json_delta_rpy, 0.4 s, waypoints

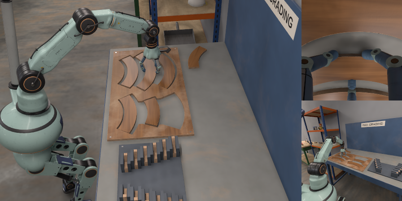R 596 -16 15, 0 0 -100, -79 -61 0, 63, tips 0 -38 146, 30 13 145, -41 24 147. Base. Camera -32 -1454 1115, 29 70 -65, 90 -42 -5

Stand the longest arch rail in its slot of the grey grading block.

{"arm": {"position": {"x": 3.6, "y": -2.4, "z": 10.8}, "rotation": {"roll": 0.0, "pitch": 0.0, "yaw": 2.0}, "grip": 0.34, "thumb": {"thumb_x": 0.0, "thumb_y": 10.3, "thumb_z": -2.9}, "index": {"index_x": -11.5, "index_y": 1.4, "index_z": -2.1}, "middle": {"middle_x": 19.1, "middle_y": -12.5, "middle_z": -4.0}}}
